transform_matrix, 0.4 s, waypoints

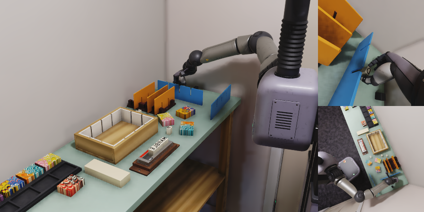R 500 -537 28, -1 0 -100, 83 -55 0, 19, tips 13 17 104, 13 60 105, 6 36 62, -9 34 55. Base. Camera 86 1042 734, 28 -85 -44, -95 -31 -1
matrix: 0.553 0.833 -0.005 0.500 0.833 -0.553 -0.001 -0.537 -0.003 -0.004 -1.000 0.028; gripper: 0.019; thumb: 0.013 0.017 0.104; index: 0.013 0.060 0.105; middle: 0.006 0.036 0.062; ring: -0.009 0.034 0.055
base: 0.000 0.000 0.000

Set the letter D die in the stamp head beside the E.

matrix: 0.554 0.833 -0.005 0.501 0.833 -0.554 -0.001 -0.537 -0.003 -0.003 -1.000 0.026; gripper: 0.008; thumb: 0.012 0.023 0.104; index: 0.013 0.051 0.106; ring: -0.009 0.034 0.056
